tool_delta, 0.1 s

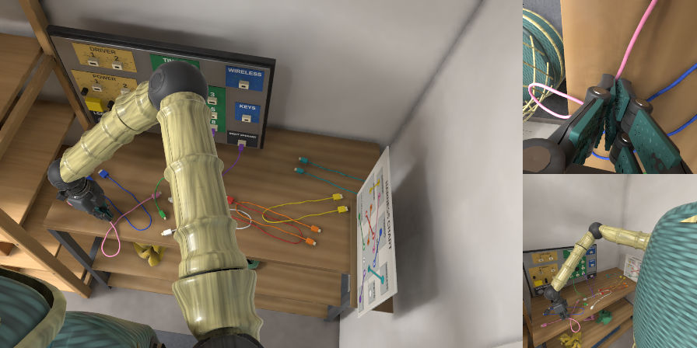R -409 1160 528, 19 98 -6, 30 0 95, 3. Camera 1954, 7 85 52, 100 -8 0

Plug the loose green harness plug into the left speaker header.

R500500500500500500525
